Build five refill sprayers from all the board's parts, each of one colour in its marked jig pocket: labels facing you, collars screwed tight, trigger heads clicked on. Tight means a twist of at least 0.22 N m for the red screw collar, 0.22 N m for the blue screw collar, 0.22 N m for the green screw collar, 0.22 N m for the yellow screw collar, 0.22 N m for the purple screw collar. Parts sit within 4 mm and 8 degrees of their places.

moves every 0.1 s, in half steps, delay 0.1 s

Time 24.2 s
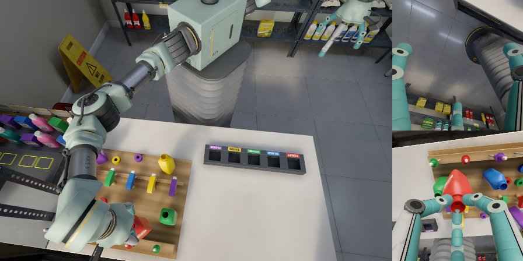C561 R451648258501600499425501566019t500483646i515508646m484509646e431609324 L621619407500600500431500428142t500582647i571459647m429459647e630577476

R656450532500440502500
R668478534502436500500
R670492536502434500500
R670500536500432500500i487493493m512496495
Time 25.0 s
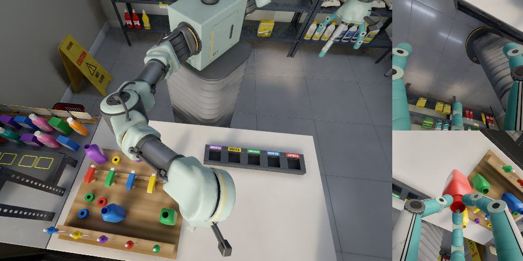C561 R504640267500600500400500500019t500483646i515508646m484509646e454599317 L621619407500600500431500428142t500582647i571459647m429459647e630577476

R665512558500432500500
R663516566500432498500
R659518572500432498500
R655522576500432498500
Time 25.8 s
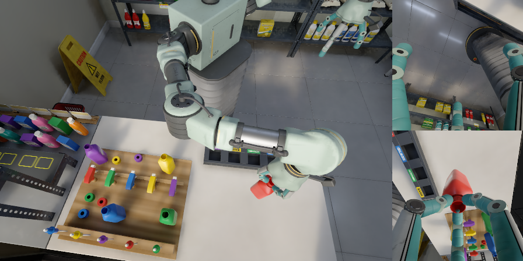C561 R556647289499600500428500430019t500483646i515508646m484509646e490598316 L621619407500600500431500428142t500582647i571459647m429459647e630577476

R641536598500434498500
R637536600500434498500
R637538602500434498500t500506498i488495494m509495496
R635540602500436498500t500504498i490496495m507497497
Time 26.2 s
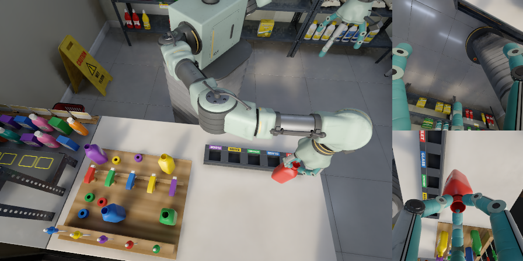C561 R580654304500600500459500409019t500483646i515508646m484509646e509601320 L621620407500600500431500428142t500582647i571459647m429459647e630577476

R631544600500436500500
R617560588500444500500t500505498m508497497
R595578573500454500500
R561584549500470498500
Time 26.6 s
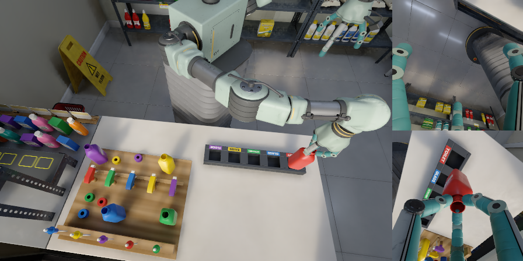C561 R601662319499600500492500400020t500482646i514508646m483509646e529605331 L622620408500600500431500428142t500582647i571459647m429459647e630577476

R532576528498482498500t500506497i489495494m511496495
R508550510t500507497i487494494m512495495
R498524504t500505498i490496495m509497496
R496506502500500498500
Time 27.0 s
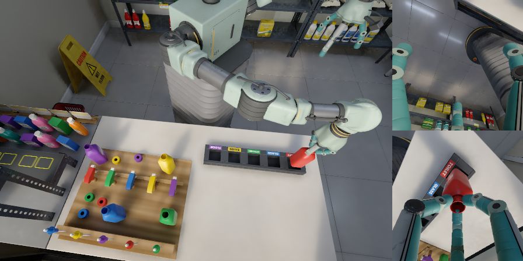C561 R608674324499600500503500400019t500483646i514508646m483509646e538613337 L622620408500600500431500428142t500582647i571459647m429459647e630577476

R496498502
hold
hold
hold
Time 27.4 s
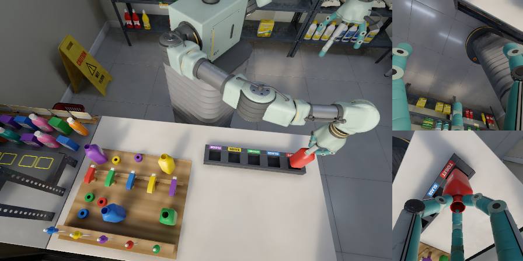C561 R608674324500600500503500400019t500483646i514508646m483509646e537613337 L622619408500600500431500428142t500582647i571459647m429459647e630577476

hold
R490498500
hold
R490498500
hold
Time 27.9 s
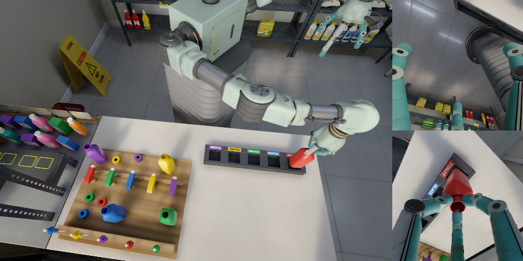C561 R607675324500600500503500400019t500483646i514508646m483509646e537613336 L622620408500600500431500428142t500582647i571459647m429459647e630577476

hold
hold
R496518506500502500500
R496538508498504498500
R496556508
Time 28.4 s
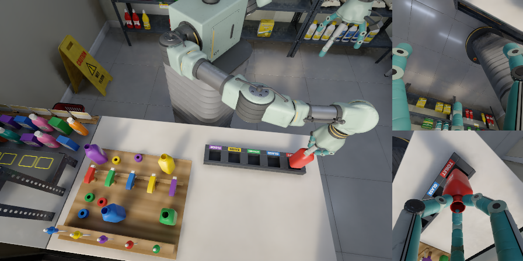C561 R607675324500600500503500400019t500483646i514508646m483509646e537614336 L622620408500600500431500428142t500582647i571459647m429459647e630577476

R496556504498504498500
R496538502
R496520502
R496504502500500500500
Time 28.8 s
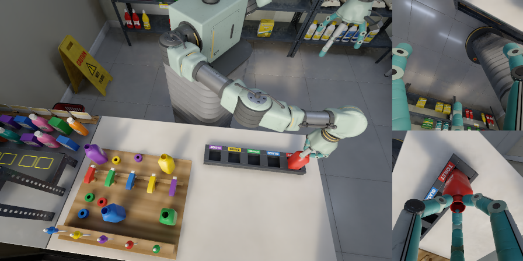C561 R607684325501600499500499400019t500483646i514508646m483509646e536619335 L622620407500600500431500428142t500582647i571459647m429459647e630577476

hold
hold
hold
Rt500503499i495497498m505499498
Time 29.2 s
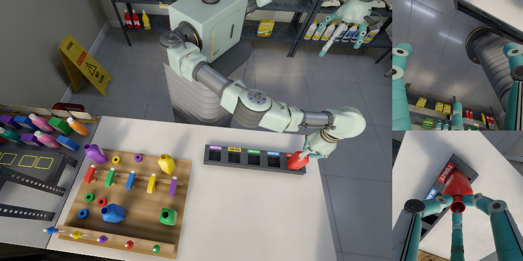C561 R607685325501600499500499400020t500483646i515509646m483509646e536619335 L622620408500600500431500428142t500582647i571459647m429459647e630577476

R496498502t500499500i500500501m501500500
Rt500498500i501501500m499501500
R496492502t500497500i502501500m498501500
R494464500500502500500t500496500i503502499m497502500e504494504
R484434498500508500500t500492500i508505500m493504500e494472496
R446418487500532500500t500488500i512507500m490506500
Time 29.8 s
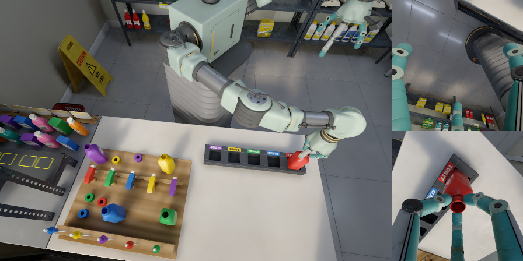C561 R607684325500600499500499400025t500479646i517510646m481510646e536619335 L622620407500600500431500428142t500582647i571459647m429459647e630577476

R402424475500560500500m492505500
R361444462500584500500
R337462454502598500500
R329474452502604500500
